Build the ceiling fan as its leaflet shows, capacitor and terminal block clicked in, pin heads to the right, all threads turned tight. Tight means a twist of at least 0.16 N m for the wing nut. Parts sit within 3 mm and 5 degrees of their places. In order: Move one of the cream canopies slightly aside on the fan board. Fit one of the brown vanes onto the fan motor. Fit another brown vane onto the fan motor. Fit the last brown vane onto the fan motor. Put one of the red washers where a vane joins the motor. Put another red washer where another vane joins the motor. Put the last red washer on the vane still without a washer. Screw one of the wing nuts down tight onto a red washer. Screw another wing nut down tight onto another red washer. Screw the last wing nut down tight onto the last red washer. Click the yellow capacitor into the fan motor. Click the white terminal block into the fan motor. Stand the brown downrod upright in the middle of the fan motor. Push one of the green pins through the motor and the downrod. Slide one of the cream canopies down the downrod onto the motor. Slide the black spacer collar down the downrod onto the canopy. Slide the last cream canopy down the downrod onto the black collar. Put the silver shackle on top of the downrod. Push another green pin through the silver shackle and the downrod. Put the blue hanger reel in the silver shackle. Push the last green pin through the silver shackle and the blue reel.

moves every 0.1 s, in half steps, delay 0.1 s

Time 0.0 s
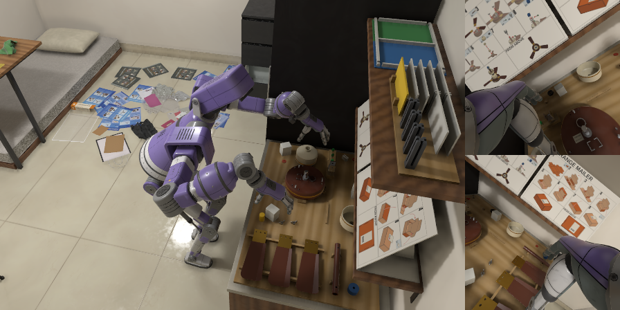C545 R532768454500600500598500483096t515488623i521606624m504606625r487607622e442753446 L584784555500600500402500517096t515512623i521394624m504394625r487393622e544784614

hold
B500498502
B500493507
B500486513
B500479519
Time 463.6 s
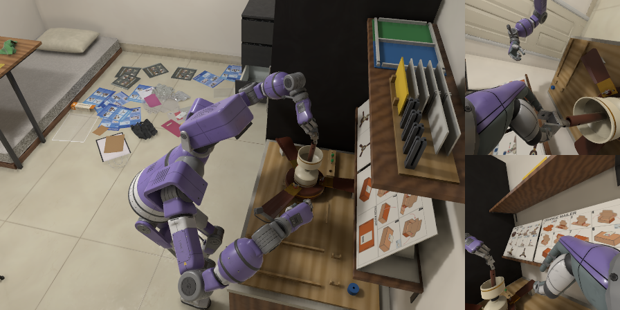C545 R554755444521557580589456509011t515528624i515565625m507544574r490540566e467786385 L580757542562578487523498597016t515475624i515432625m506455563r490457556e515760611

L500472500
L498474499498500499500
L498484499
L500494500
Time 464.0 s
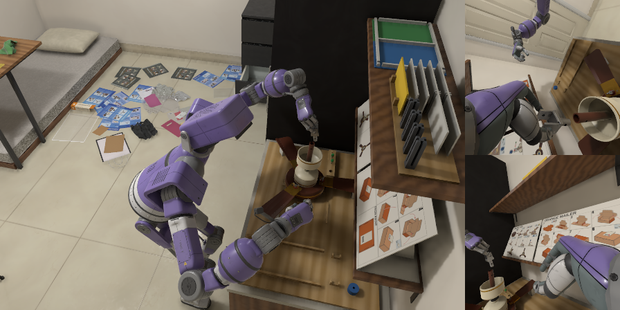C545 R554755443521557580589456509011t515528624i515565625m507544574r490540566e467786385 L580752541562577486523499597016t516475624i515432625m506455563r490457556e517759610

hold
hold
L499502493511500501500
L499508486522500505500
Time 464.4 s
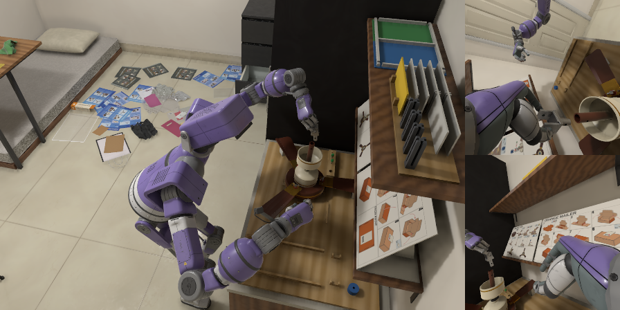C545 R554755444521557580589456509011t515528624i515565625m507544574r490540566e467786385 L580752541562577487523498597016t516475624i515432625m506455563r490457556e517759610

L498512478531500506500
L496512477536500506500
L496512477535500507500t499490498
L497512480533500506500
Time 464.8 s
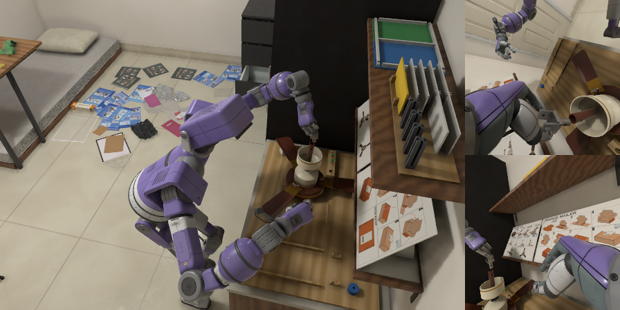C545 R554755444521557579589456509011t515528624i515565625m507544574r490540566e467786385 L579755538558581505524477594016t516475624i515432625m506455563r490457556e525756602

L499512486525498504500
L498510492514500503500
L497508494504500500500
L498506495
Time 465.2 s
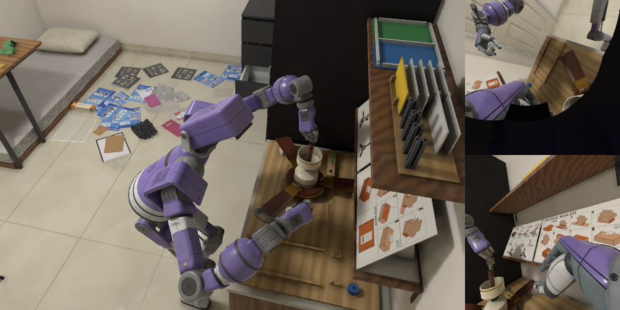C545 R554755443521557580589456509011t515528624i515565625m507544574r490540566e467786385 L579757536556581518525464590016t515475624i515432625m506455563r490457556e531754595

L498502495497500501500
L499500497495500502500
L500498504489500503500
L503498511485500503500
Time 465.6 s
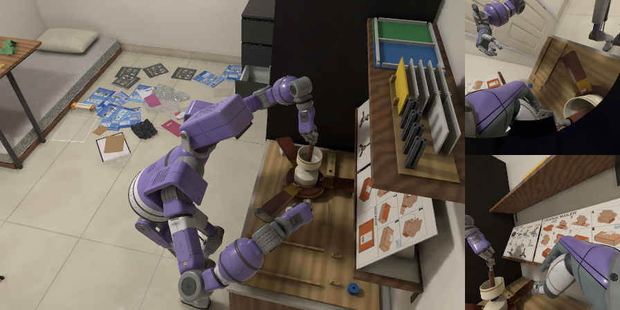C545 R554755443521557580589456508011t515528624i515565625m507544574r490540566e467786385 L578758535555582516525466591016t515475624i515432625m506455563r490457556e531754595

L504498514482500504500
L502496513482500504500
L504496514482500504500
L504498514482500504500
